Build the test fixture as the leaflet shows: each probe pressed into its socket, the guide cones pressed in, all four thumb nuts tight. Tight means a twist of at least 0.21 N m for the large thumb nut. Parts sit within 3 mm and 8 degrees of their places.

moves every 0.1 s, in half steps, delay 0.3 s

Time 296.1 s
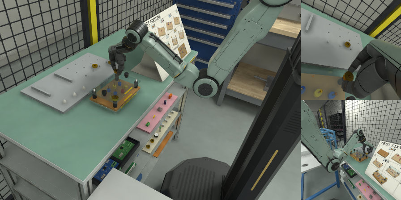C538 R473647490500600500442500581014t521533648i520579650m509554585r487549575e568629448

Rt491509500i509491500
Rt500509500i501491499
Rt506509500i495491498
Rt508509500i494491498
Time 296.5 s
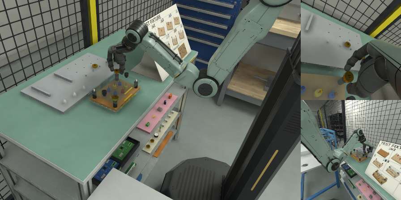C538 R473647490500600500442500581010t505536648i536576650m509554585r487549575e568629448

Rt508505500i495494499
Rt509504499i495494498
Rt509504499i494495497
Rt511504499i493495497
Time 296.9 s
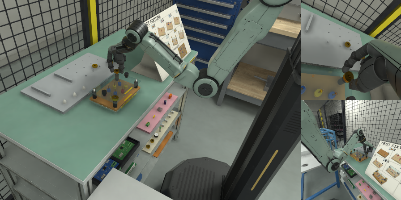C538 R473647490500600500442500581000t504543648i537569650m509554585r487549575e568629448

Rt512504498i492495497
Rt513505498i492494497
Rt512507497i493493497
Rt511508498
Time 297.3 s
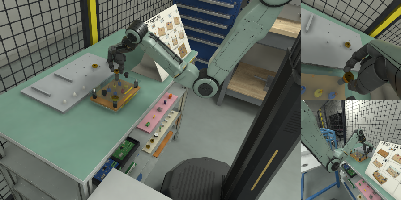C538 R472647490500600500442500581004t507540648i532572650m509554585r487549575e568629448

Ri498491498
Rt504499500i498501500
Rt503496500i499504500
Rt500496499i500503499
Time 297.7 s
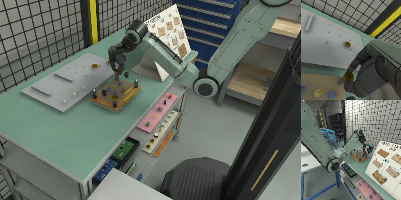C538 R473647490500600500442500581011t517535648i522577650m509554585r487549575e568629448

Rt493498500i506501500
Rt485503500i513497500
Rt483508500i517492500
Rt488510500i512491500
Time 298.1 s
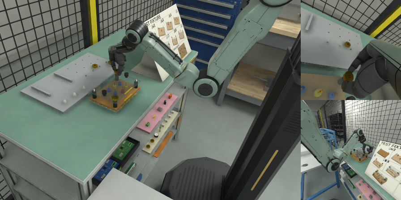C538 R473647490500600500442500581016t521532648i520580650m509554585r487549575e568629448

Rt497509499i504491499
Rt504509499i497491498
Rt507509499i494491498
Rt508506500i495494499
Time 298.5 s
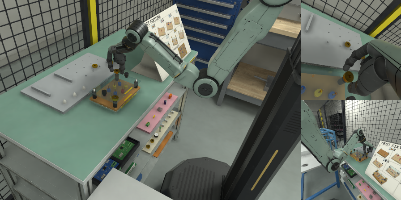C538 R473647490500600500442500581007t503538648i538573650m509554585r487549575e568629448

R500500500t508505500
Rt509505500i495495498
Rt510504498i493496497
Rt511504498i492496497
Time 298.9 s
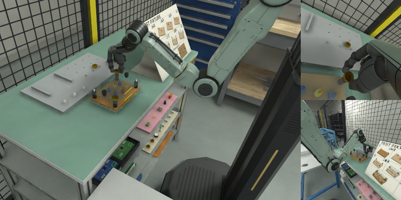C538 R473647490500600500442500581000t504542648i536569650m509554585r487549575e568629448

Rt512505498i492495497
Rt511506498i493493498
Rt510508498i494492498
Rt509509498
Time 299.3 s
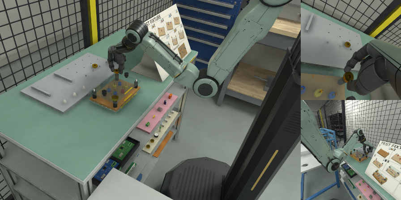C538 R473647490500600500442500581006t510538648i530573650m509554585r487549575e568629448

Rt504499499i498500499
Rt502496499i499503499
Rt501495499i500504499
Rt496497500i504503500
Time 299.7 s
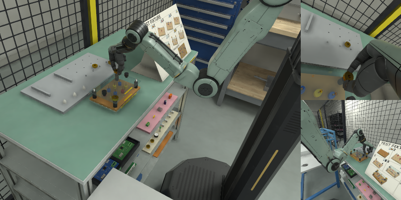C538 R473647490500600500442500581010t519536649i521576651m509554585r487549575e568629448

Rt488501500i511499500
Rt483506500i516494500
Rt484509500i514491500
Rt493509500i507492500
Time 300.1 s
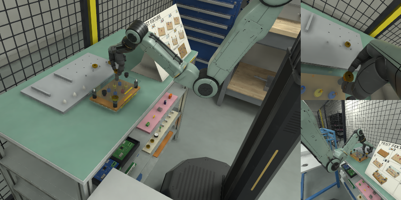C538 R473647490500600500442500581016t520531648i522580650m509554585r487549575e568629448

Rt501509500i499491499
Rt507510499i494491498
Rt508506500
Rt508504500
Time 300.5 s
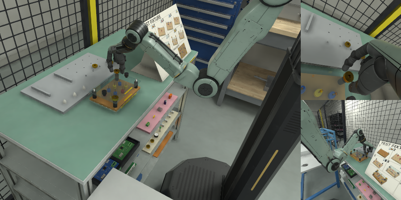C538 R473647490500600500442500581005t502539648i539572650m509554585r487549575e568629448

Ri495495498
Rt509503499i494496498
Rt511503499i493496498
Rt512504498i493495497
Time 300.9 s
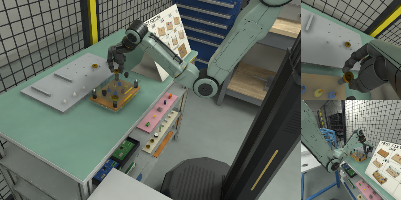C538 R473647490500600500442500581000t505543648i536569650m509554585r487549575e568629448

Rt513505498i493494497
Rt512507497i493493497
Rt510508498
Rt505500500i496500500
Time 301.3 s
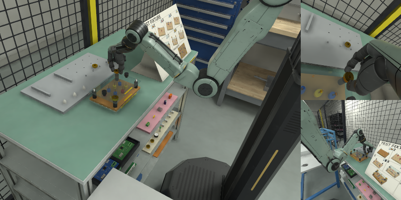C538 R472647490500600500442500581007t510538648i529574651m509554585r487549575e568629448

Rt503498500i498502500
Rt502496500i499504500
Rt499496500i502503500
Rt491499500i508500500
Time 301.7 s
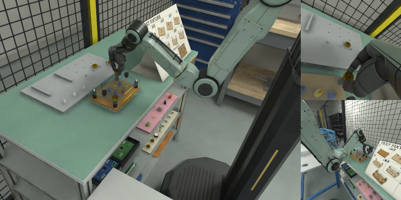C538 R473647490500600500442500581011t520535648i521577650m509554585r487549575e568629448

R500500500t484504500i514496500
Rt483509500i516492500
Rt489509499i510491499
Rt498509499i502491499
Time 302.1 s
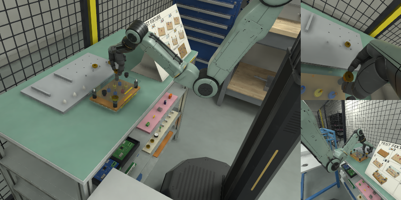C538 R473647490500600500442500581017t518531648i524580650m509554585r487549575e568629448

Rt506509499i496491498
Rt508509499i494491498
Rt508505500i495494498
Rt508504500i495494498
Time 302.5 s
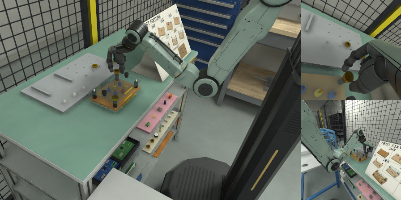C538 R473647490500600500442500581002t502541648i538570650m509554585r487549575e568629448

Rt509504500i495495498
Rt511503499i494495498
Rt512504498i493495497
Rt513505498i492494497
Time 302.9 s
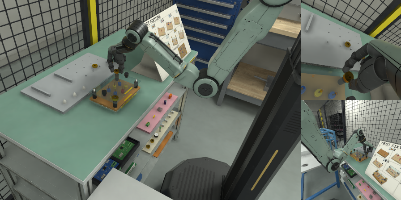C538 R473647490500600500442500581000t505542648i535570650m509554585r487549575e568629448

Rt512506498i492493497
Rt512508498i494492498
hold
Rt504499500i498501500
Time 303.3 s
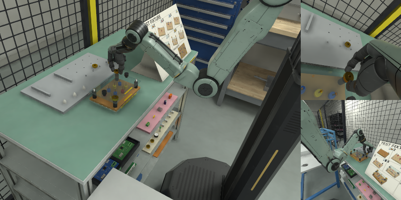C538 R472647490500600500442500581008t511537648i528575651m509554585r487549575e568629448

Rt502496499i499503499
Rt500495499i499503499
Rt495497500i505502500
R500500500t487502500i512498500
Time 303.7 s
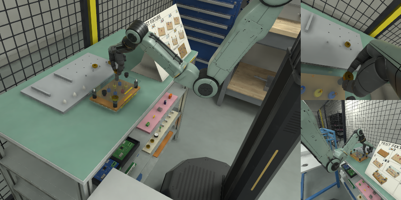C538 R473647490500600500442500581011t520535649i521577651m509554585r487549575e568629448

Rt482507500i516493500
Rt485509500i513491500
Rt494509500i505492499
Rt503510500i498491499
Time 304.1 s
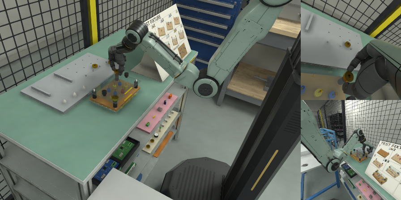C538 R473647490500600500442500581016t515532648i527580651m509554585r487549575e568629448

Rt508510499i494491498
Rt509506500
Rt508505500i495494498
Rt509504499
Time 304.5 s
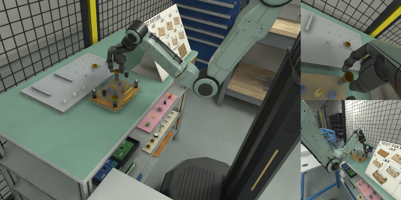C538 R473647490500600500442500581000t503542648i538570650m509554585r487549575e568629448

Rt510504498i494495497
Rt512504498i493495497
Rt513504498i492495497
Rt513506498i492494497
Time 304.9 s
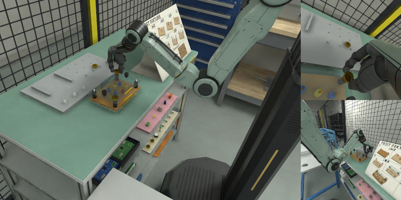C538 R473647490500600500442500581002t506541648i535570651m509554585r487549575e568629448

Rt512507498i493492497
Rt510509498i496491498
Rt505500500i498500500
Rt503497500i499502500
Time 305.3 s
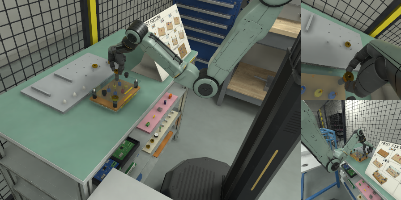C538 R473647490500600500442500581010t515536648i525576650m509554585r487549575e568629448

Rt501495499i499504499
Rt497497499i502502499
Rt489500500i509500500
Rt483505500i515495500
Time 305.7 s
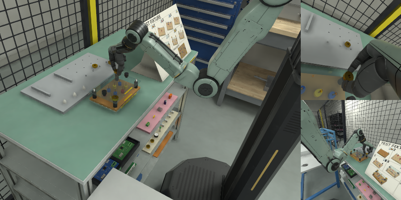C538 R473647490500600500442500581014t521534648i521579651m509554585r487549575e568629448

Rt483509500i515492500
Rt491509500i509491500
Rt500509500i501491499
Rt506510499i495490498
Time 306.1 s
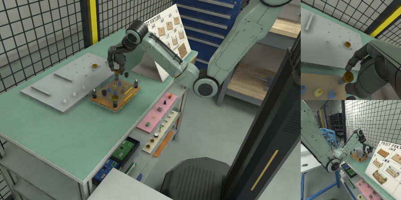C538 R473647490500600500442500581012t507534648i533577650m509554585r487549575e568629448

Rt508509499i494491498
Rt508505500i495494499
Rt509504500i495495498
Rt509504499i494495497
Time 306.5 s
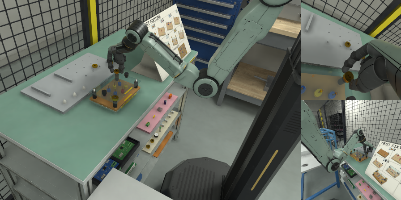C538 R473647490500600500442500581000t504543648i537569650m509554585r487549575e568629448

Rt511504499i493495497
Rt512504498i492495497
Rt513505498i492494497
Rt513507497i493492497
Rt510508497i495491497
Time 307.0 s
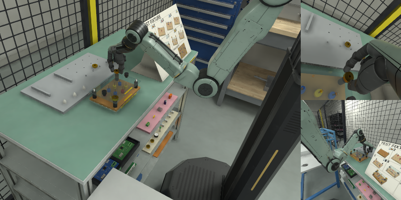C538 R472647490500600500442500581005t507540648i532573651m509554585r487549575e568629448

Rt507509498i498491498
Rt503498500i499501500
Rt501496500i499504500
R500500498t499496500i500504500
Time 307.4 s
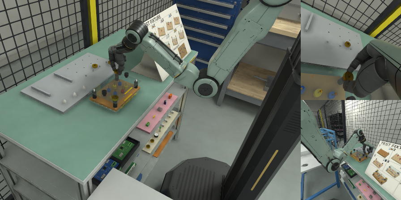C538 R473647490500600500442500581011t519536648i522576650m509554585r487549575e568629448

Rt493498500i507502500
Rt486503500i514497500
Rt482508500i516492500
Rt487509500i511491500
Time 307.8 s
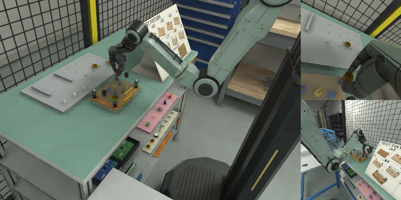C538 R473647490500600500442500581015t521532648i520579650m509554585r487549575e568629448

Rt496509499i503492499
Rt505509499i497491498
Rt508509499i494491498
Rt508505500
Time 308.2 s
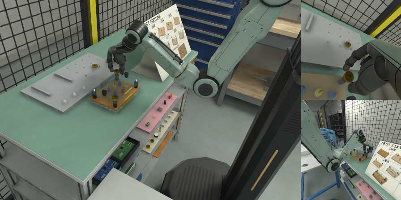C538 R473647490500600500442500581007t502538648i538573651m509554585r487549575e568629448

Rt508504500i496495498
Rt508503500i495495498
Rt510503499i494496498
Rt511503498i493496497
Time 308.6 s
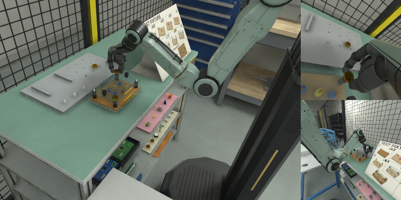C538 R473647490500600500442500581000t505543648i536569650m509554585r487549575e568629448

Rt512504498i493495497
Rt512506498i493494497
Rt511507498i494492498
Rt509508498
